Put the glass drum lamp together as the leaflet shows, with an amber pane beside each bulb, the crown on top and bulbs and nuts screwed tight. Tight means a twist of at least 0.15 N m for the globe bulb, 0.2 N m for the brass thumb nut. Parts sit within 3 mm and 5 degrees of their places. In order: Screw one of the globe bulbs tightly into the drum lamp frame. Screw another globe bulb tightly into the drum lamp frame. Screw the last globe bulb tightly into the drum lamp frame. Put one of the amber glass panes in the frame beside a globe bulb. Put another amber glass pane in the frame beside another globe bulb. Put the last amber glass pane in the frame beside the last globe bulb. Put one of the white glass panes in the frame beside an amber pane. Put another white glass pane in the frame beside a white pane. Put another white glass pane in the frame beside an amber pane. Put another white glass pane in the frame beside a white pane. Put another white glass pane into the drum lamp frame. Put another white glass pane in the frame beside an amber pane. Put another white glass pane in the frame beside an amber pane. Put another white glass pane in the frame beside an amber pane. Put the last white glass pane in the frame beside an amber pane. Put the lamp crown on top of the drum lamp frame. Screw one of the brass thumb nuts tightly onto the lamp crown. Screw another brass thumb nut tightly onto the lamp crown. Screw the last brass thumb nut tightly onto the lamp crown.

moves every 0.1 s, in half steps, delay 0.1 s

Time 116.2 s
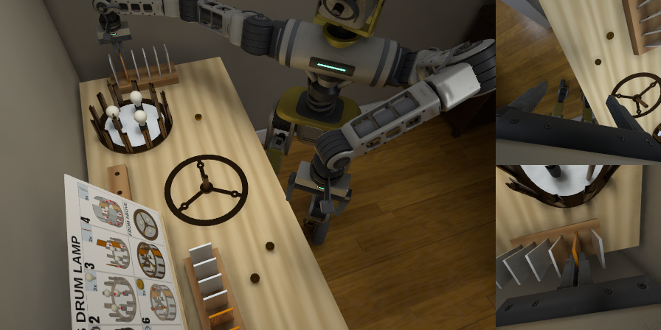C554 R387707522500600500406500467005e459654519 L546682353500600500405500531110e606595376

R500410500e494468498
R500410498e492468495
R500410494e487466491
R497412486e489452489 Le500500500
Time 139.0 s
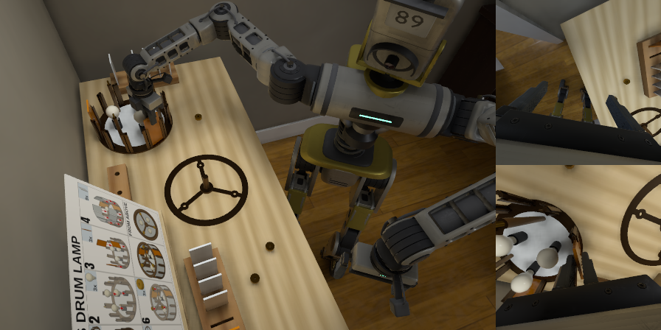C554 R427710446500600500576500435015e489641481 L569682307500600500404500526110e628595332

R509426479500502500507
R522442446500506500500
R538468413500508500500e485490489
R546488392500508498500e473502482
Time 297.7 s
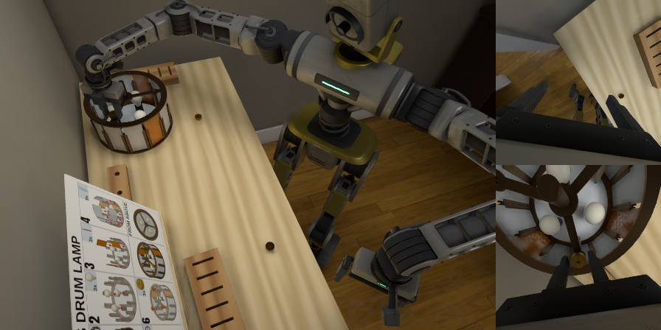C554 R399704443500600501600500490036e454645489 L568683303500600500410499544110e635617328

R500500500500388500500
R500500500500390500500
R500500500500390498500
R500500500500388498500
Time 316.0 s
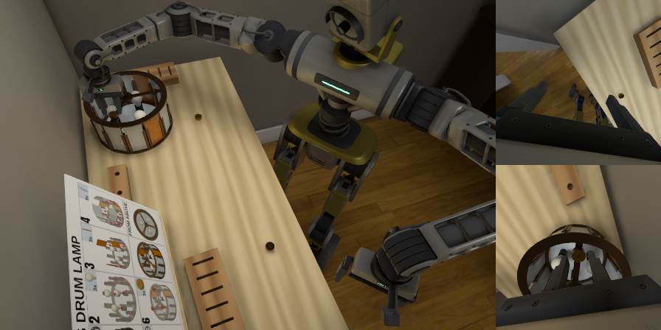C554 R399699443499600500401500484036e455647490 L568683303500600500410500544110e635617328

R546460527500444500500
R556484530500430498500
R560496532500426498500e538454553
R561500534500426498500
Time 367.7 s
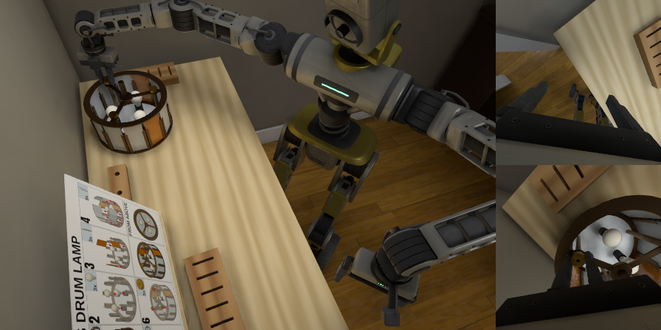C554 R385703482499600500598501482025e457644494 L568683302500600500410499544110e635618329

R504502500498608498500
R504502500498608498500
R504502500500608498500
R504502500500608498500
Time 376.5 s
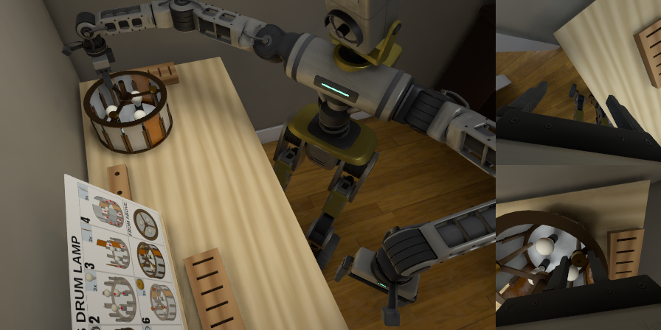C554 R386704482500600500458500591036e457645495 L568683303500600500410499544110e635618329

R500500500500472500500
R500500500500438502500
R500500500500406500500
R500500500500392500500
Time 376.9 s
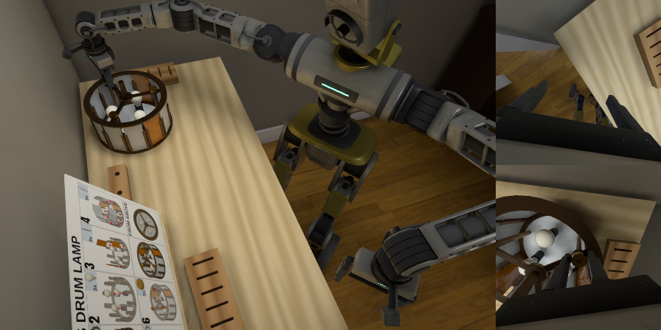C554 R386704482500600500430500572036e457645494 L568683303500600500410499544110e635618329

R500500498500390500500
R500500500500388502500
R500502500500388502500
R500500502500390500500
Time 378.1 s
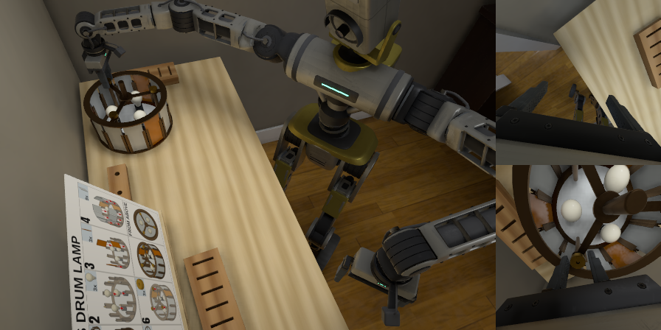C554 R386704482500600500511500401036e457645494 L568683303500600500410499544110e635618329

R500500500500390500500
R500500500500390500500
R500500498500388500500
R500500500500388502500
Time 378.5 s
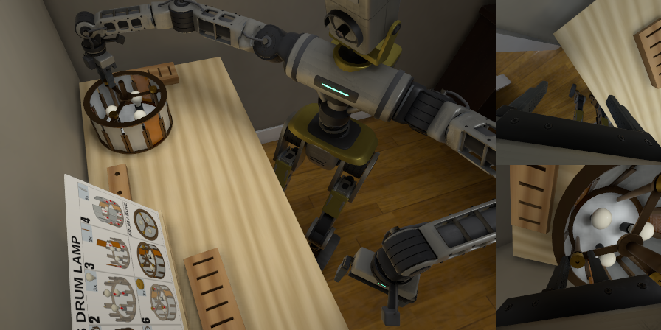C554 R386704482500600500581500441036e457646494 L568683303500600500410499544110e635618329

R500500502500390500500
R500500502500390500500
R500500498500390500500
R500500500500388500500
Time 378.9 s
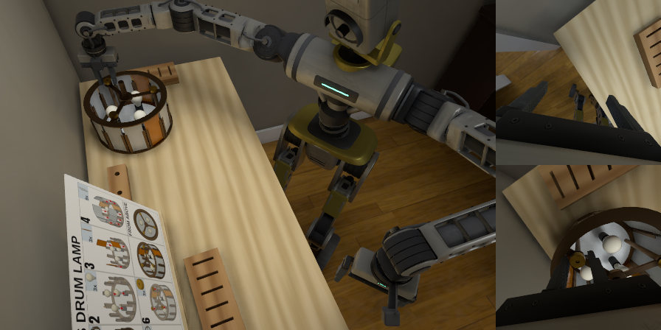C554 R386704482500600500598500520036e457645494 L568683303500600500410499544110e635618329

R500500500500388500500
R500500500500390500500
R500500500500396500500
R500500500500434500500
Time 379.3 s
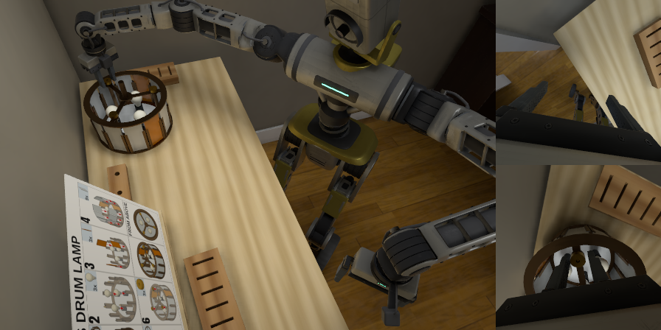C554 R386704482500600500552500585036e457645494 L568683303500600500410499544110e635618329

R500500500500476500465
hold
hold
hold
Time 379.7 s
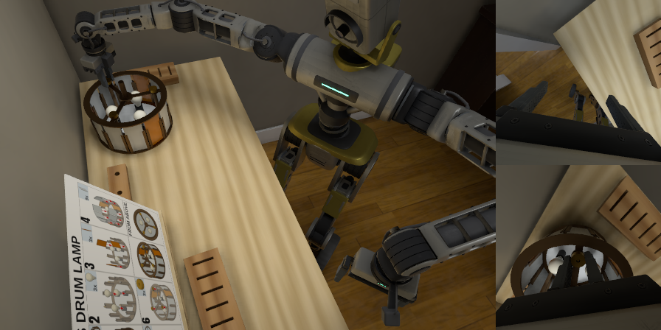C554 R386704482500600500534500594025e457645494 L568683303500600500410499544110e635618329

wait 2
R500500500500544500500
R500500500500588500500
R500500500500604500500
R500500500500604500500
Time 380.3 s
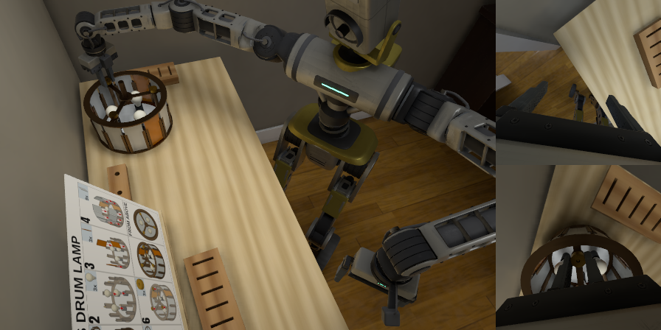C554 R386704482500600500562500579025e457646494 L568683303500600500410499544110e635618329

R500500502500604500500
R502500502500604500500
R502500502500604500500
R502500502500606500500
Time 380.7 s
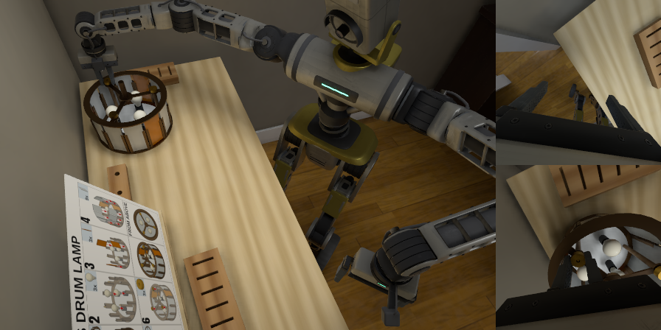C554 R385704482500600500599500513025e457645494 L568683302500600500410500544110e635618329

R502500502500606498500
R502500502500604498500
R504500502500604500500
R504502502500606498500
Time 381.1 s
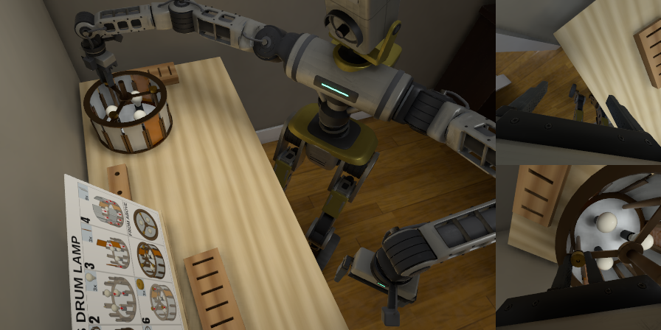C554 R385704482500600500579500439025e457646494 L568683302500600500410499544110e635618329

R504502502500606498500
R504502500498604498500
R504502500498604498500
R506502500498606498500
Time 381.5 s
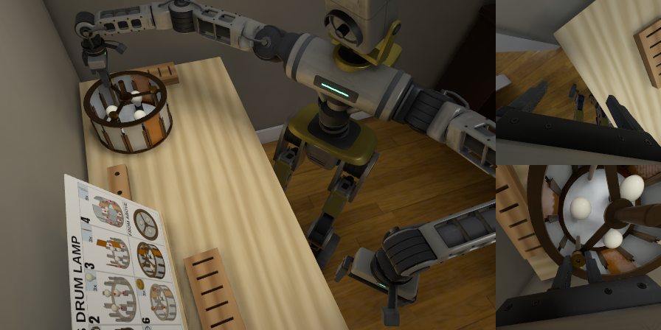C554 R385704482499600500513500401025e457646494 L568683302500600500410500544110e635618329

R506502500498606498500
R506502500498604498500
R504502498498604498500
R504502498498604496500
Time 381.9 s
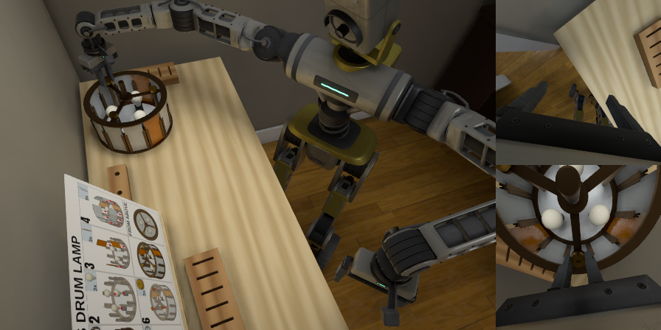C554 R385704482499600500439499421025e457645495 L568683303500600500410500544110e635618329

R504502498498604496500
R504502498498606498500
R504502498500606498500
R504502498498604498500
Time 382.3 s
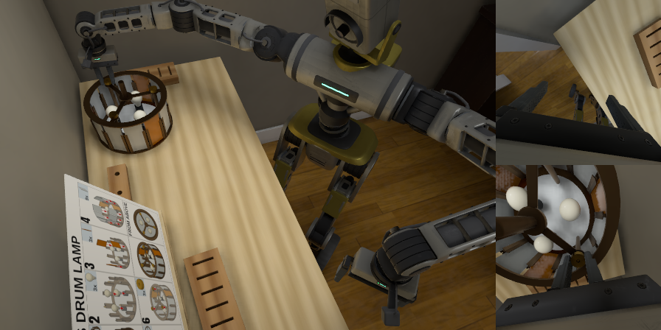C554 R385704482499600500401499487025e457645494 L568683303500600500410499544110e635618329

R502502498498604498500
R502502498500604498500
R502502498500604498500
R502502498498598498500
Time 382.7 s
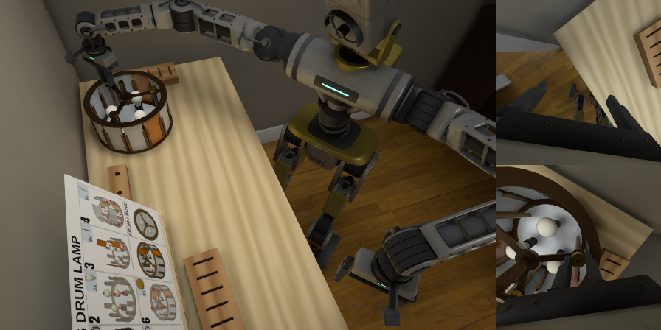C554 R386704482499600500420499561025e457646494 L568683303500600500410499544110e635618329

R502502498498564498500
R500502498498526498511
hold
R500502498500496500500
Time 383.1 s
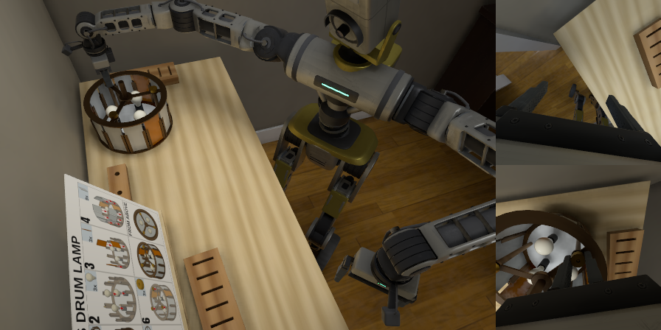C554 R386704482500600500458500591026e457646494 L568683303500600500410499544110e635618329

R500498500500486500500
R502496502500472500500
R500498500500438500500
R500500500500406500500
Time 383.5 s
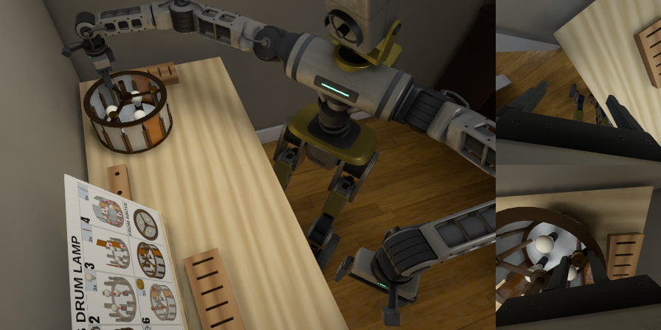C554 R386704482500600500449500586036e457646494 L568683303500600500410499544110e635618329

R500500500500392500500
R500500502500390500500
R500500500500390500500
R500500500500390500500
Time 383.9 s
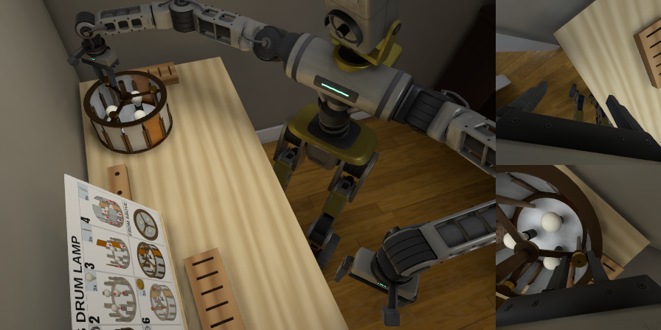C554 R386704482500600500404500527036e457646494 L568683303500600500410499544110e635618329

R500500500500388500500
R500500500500388500500
R500500500498390500500
R500500500498390500500
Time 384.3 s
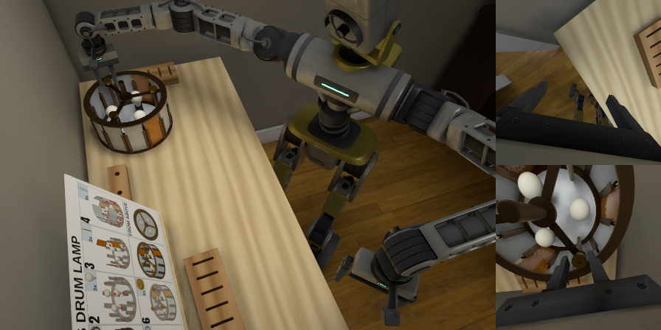C554 R386704482500600500415500447036e457646494 L568683303500600500410499544110e635618329

R500500500500388502500
R500500500500388502500
R500500500500390502500
R498500500500390500500
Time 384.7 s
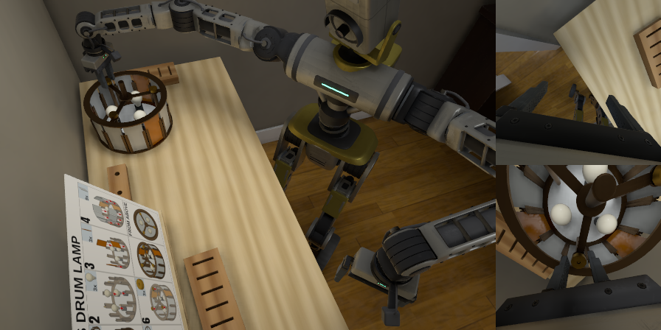C554 R386704482500600500481500402036e457645494 L568683303500600500410499544110e635618329

R500500500500388500500
R500500500500388500500
R500500502500390502500
R500500500500390500500
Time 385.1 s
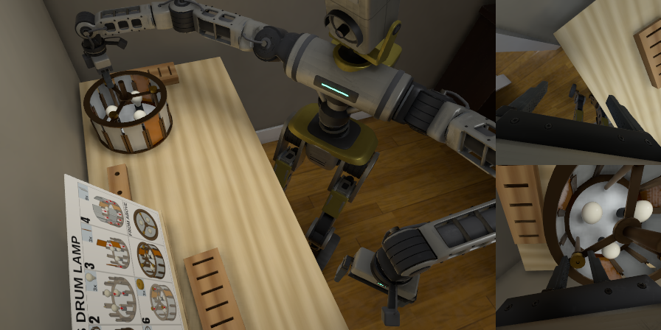C554 R386704482500600500560500420036e457646494 L568683303500600500410499544110e635618329

R500500500500390500500
R500500498500388500500
R500500500500388500500
R500500500500390500500
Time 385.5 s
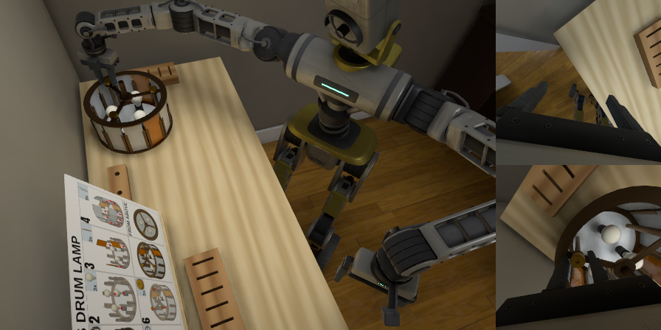C554 R386704482500600500599500490036e457646494 L568683303500600500410499544110e635618329

R500500500498390500500
R500500500500388500500
R500500500500388502500
R500500498500396500500
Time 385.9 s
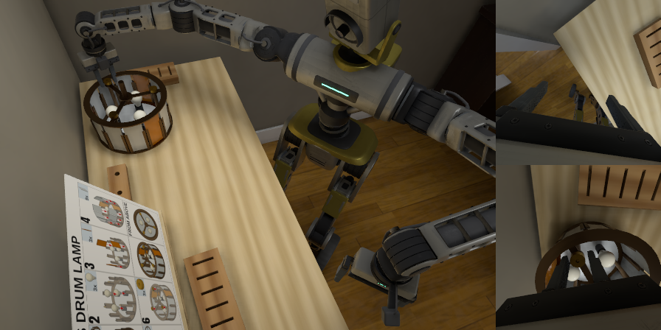C554 R386704482500600500575500567036e457646494 L568683303500600500410499544110e635618329

R500500502500436500500
R500502500500476500465
hold
hold
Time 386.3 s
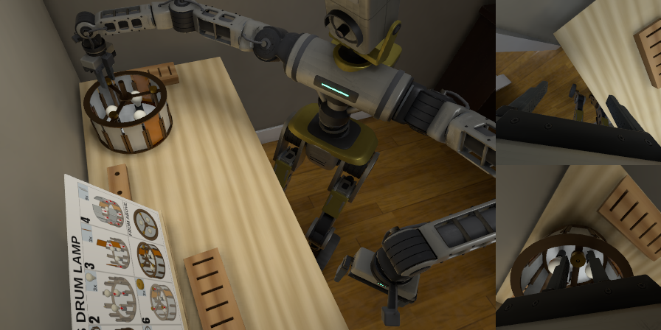C554 R386704482500600500533500594025e457646494 L568683303500600500410499544110e635618329

hold
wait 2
R500500500500544500500
R500500500500588500500
R500500500500604500500
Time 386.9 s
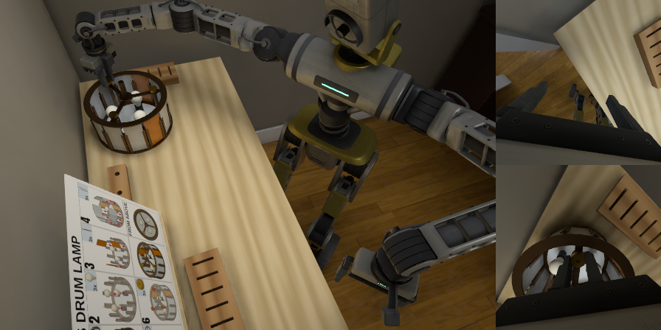C554 R386704482500600500545500589025e457646494 L568683303500600500410499544110e635618329

R500500500500604498500
R500500502500604498500
R502500502500606500500
R502500502500606500500
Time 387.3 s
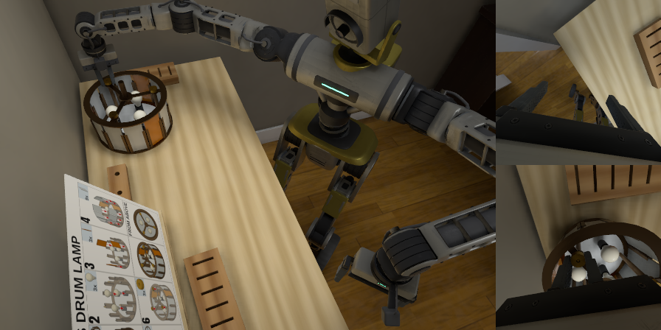C554 R386704482500600500595500533025e457646494 L568683303500600500410499544110e635618329

R502500502500606498500
R502500502500604498500
R502500502500604498500
R504500502500606498500
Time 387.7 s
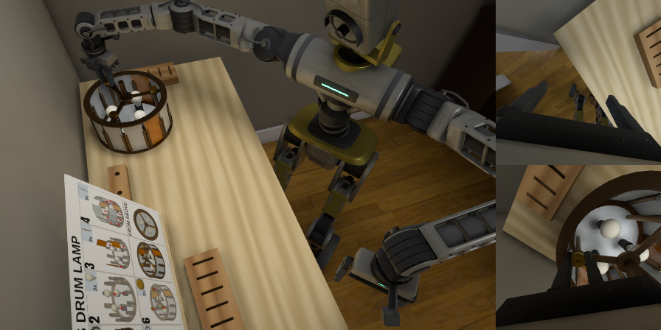C554 R385704482500600500590500456025e457646494 L568683302500600500410499544110e635618329

R504500502500606498500
R504500502500606498500
R504500500500606498500
R504500500498604498500
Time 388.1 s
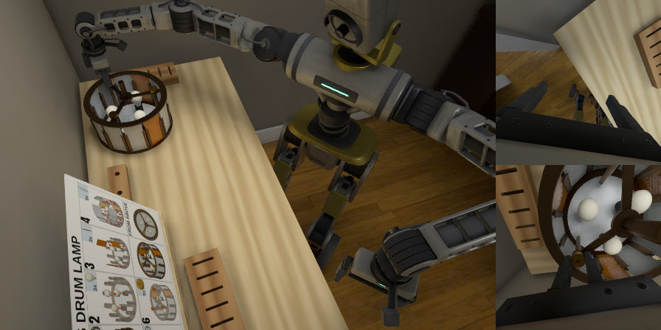C554 R385704482499600500532500405025e457646494 L568683302500600500410500544110e635618329

R504500500498604498500
R506500500498606498500
R504500500498606498500
R504500498498604498500
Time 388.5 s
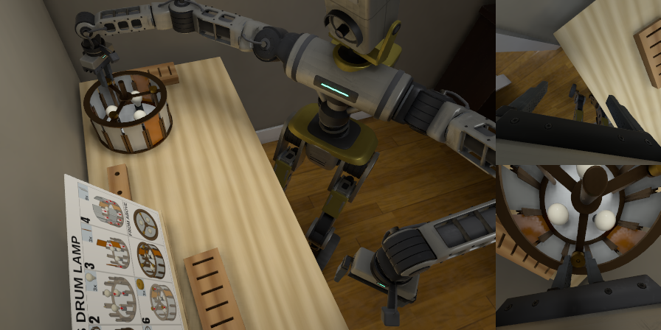C554 R385704482499600500456500410025e457646494 L568683303500600500410500544110e635618329

R504500498498604498500
R504500498498606498500
R504500498498606498500
R504500498498604498500
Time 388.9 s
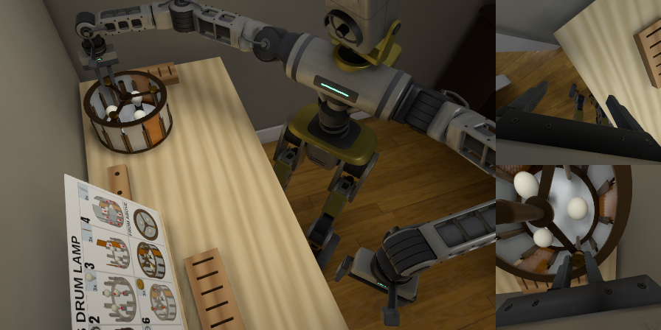C554 R385704482499600500405499468025e457646494 L568683303500600500410500544110e635618329

R504500498498604498500
R502500498498604498500
R502500498498606498500
R502500498498606498500
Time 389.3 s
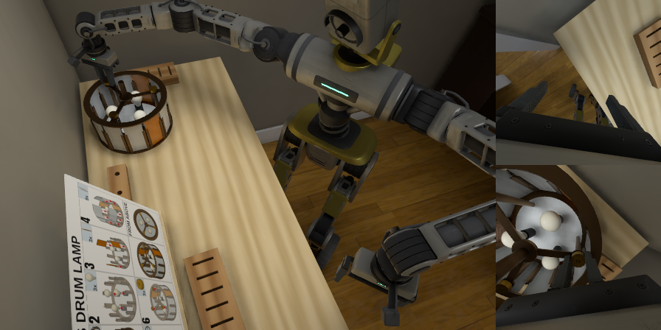C554 R386704482500600500410499544025e457646494 L568683303500600500410499544110e635618329

R502500498498598500500
R502500498498562500500
R500500498498524498511
hold
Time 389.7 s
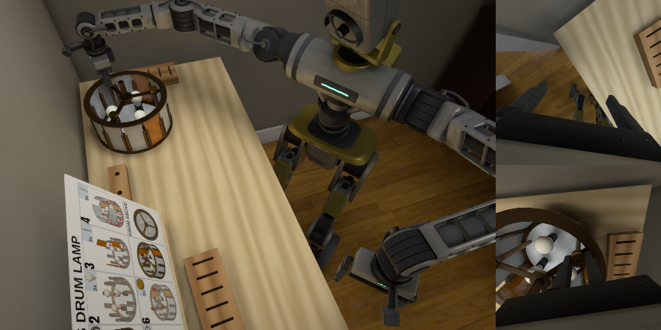C554 R386704482499600500456500590025e457645495 L568683303500600500410500544110e635618329

R500500500500498500500
R500498502500488500500
R500498500500472500500
R500500498500442500500
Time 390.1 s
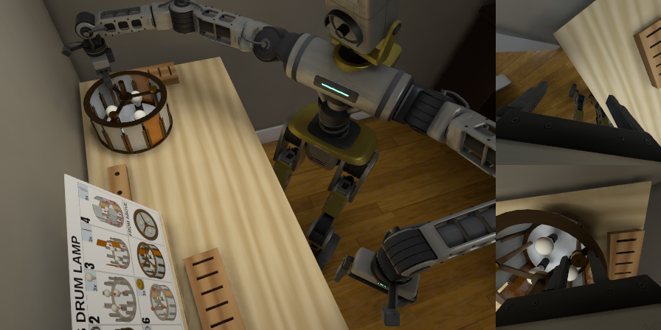C554 R386704482500600500455500589036e457646494 L568683303500600500410499544110e635618329

R500500500500414500500
R500500500500400500500
R500500500500396502500
R500500500500396502500
